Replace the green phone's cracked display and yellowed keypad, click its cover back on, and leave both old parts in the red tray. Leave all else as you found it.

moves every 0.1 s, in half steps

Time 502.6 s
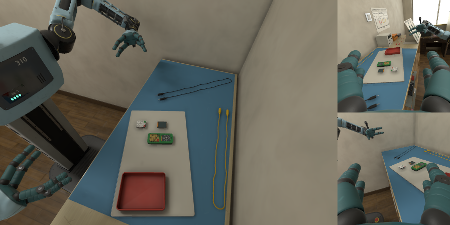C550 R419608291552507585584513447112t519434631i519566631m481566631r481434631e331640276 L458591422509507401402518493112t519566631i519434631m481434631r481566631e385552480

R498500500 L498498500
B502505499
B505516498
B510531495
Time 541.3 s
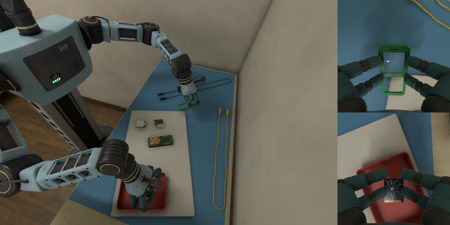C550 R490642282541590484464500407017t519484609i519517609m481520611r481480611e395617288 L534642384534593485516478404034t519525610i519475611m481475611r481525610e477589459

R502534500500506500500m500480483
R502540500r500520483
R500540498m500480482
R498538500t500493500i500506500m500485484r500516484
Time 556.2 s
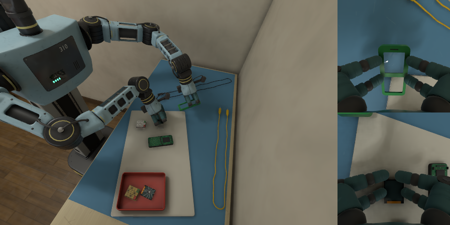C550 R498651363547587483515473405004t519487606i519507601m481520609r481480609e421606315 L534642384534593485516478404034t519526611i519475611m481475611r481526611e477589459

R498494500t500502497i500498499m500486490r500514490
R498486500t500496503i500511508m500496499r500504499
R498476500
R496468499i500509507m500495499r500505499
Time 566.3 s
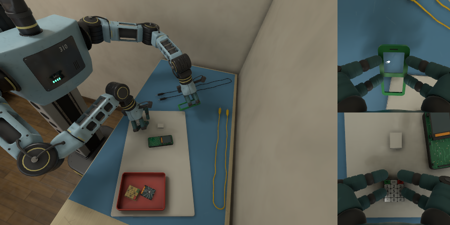C550 R477649357541591500500500400011t519485606i519512605m481520609r481480609e408614299 L534642384534593485516478404034t519525611i519475612m481475611r481525610e477589459

R498490498i500498499m500489494r500511494
R498482498t500501499i500498499m500489493r500511493
R498470500t500497503i500506504m500496500r500504500 Lt500483490i500527480m500527480
R498462500m500495500
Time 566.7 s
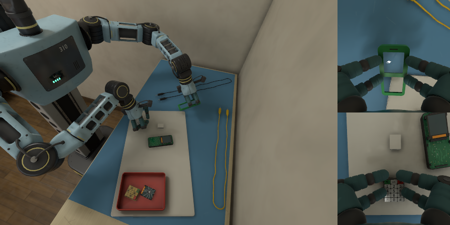C550 R477647357541591500500500400012t519485607i519512606m481520610r481480610e408613298 L534642384534593485516478404034t519525611i519475612m481474611r481525610e477589459

R498468500r500505500
R498480500m500494498r500506498
Rm500493497
Rr500507497
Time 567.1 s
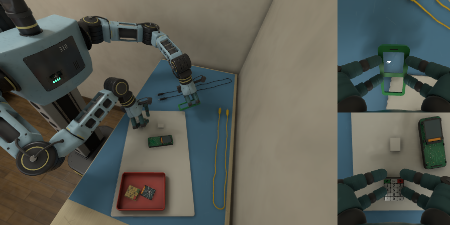C550 R477644357541591500500500400017t519483609i519517609m481520611r481480611e409612298 L534642384534593485516478404034t519525611i519475612m481474611r481525610e477589459

Rm500492496r500507496
Rr500508496
R498498498m500491495r500508495
R507496487500496500500r500509494
R518494473500494500500m500490494
R537492450500488500500r500510493
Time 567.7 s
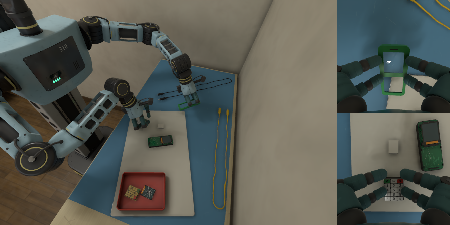C550 R479643355540591501502500400017t519483609i519517609m481520611r481480611e409611298 L534642384534593485516478404034t519525611i519475612m481474611r481525610e477589459

R551490431500484500500m500489493
R563492415500482500500r500511493
R566496410500482500500m500488492r500512492e492484480
R560502417500484498500
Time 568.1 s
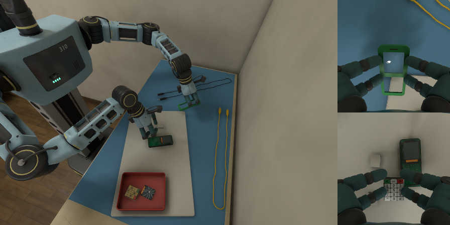C550 R489643343540592504511500401017t519483609i519517609m481520611r481480611e408608294 L534642384534593485516478404034t519525611i519475612m481474611r481525610e477589459

R549508431500488498500m500487491r500513491
R533518452500492498500
R518524473m500486490r500513490
R507522487r500514490
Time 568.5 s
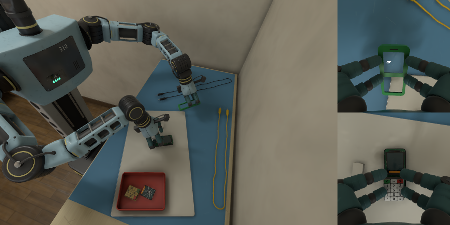C550 R494645336539592506516500401017t519483609i519517609m481520611r481480611e408607293 L534642384534593485516478404034t519525611i519475612m481474611r481525610e477589459

Rm500485489r500514489
Rr500515489
Rm500485488
Rm500484487r500516488
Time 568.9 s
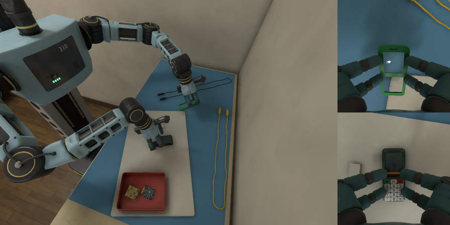C550 R494647336540592506516500401017t519483609i519517609m481520611r481480610e407608293 L534642384534593485516478404034t519525611i519475612m481474611r481525610e477589459

hold
Rm500483487r500517488
Rm500483486r500517487
R496500499r500518487
R496502499m500482485r500518486
R496506499
